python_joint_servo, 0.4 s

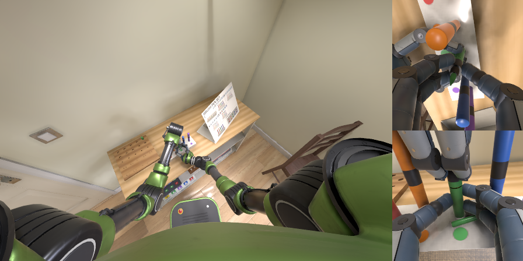R joints -19 3 52 113 -54 -37, 542 49 65, 88 46 -11, 46 -89 0, 8, tips 0 -13 145, 12 12 146, -12 12 146. L joints -23 12 86 -19 -69 -146, 549 51 110, -11 -1 -99, 98 16 -11, 6, tips 0 13 144, 12 -12 146, -12 -10 145. Torso joints 747. Base. Camera 103 -11 939, 53 -8 -84, -15 -99 0
right.servo_j([-0.338, 0.046, 0.915, 1.965, -0.939, -0.641])
right.gripper.move(0.008)
right.move_thumb(0.000, -0.013, 0.145)
right.move_index(0.012, 0.012, 0.146)
right.move_middle(-0.012, 0.012, 0.146)
left.servo_j([-0.400, 0.204, 1.507, -0.327, -1.212, -2.545])
left.gripper.move(0.006)
left.move_thumb(0.000, 0.013, 0.144)
left.move_index(0.012, -0.012, 0.146)
left.move_middle(-0.012, -0.010, 0.145)
torso.move(0.747)
base.move(0.000, 0.000, 0.000)

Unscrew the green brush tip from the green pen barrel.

right.servo_j([-0.338, 0.046, 0.916, 1.965, -0.938, -0.639])
right.gripper.move(0.000)
right.move_thumb(0.000, 0.009, 0.134)
right.move_index(0.012, -0.007, 0.137)
right.move_middle(-0.012, -0.009, 0.135)
left.servo_j([-0.441, 0.293, 1.387, -0.600, -1.642, -1.635])
left.gripper.move(0.000)
left.move_thumb(0.000, 0.006, 0.143)
left.move_index(0.012, -0.006, 0.144)
left.move_middle(-0.012, -0.004, 0.143)
